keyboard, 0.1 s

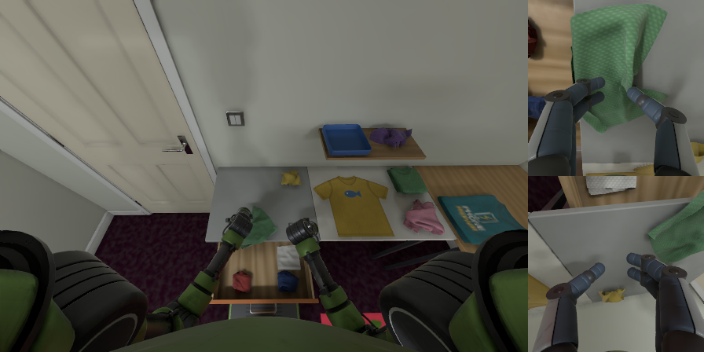R 165 851 291, -15 91 39, -99 -13 -7, 30, tips 0 -24 146, 12 23 147, -12 23 147. L -90 898 321, 3 100 8, -8 -7 99, 31, tips 0 25 145, 12 -23 147, -12 -23 146. Base. Head 0 55. Camera 1758, 0 82 57, 100 0 0

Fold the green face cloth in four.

R> a4 f2 w2 q3 l1 L> a1
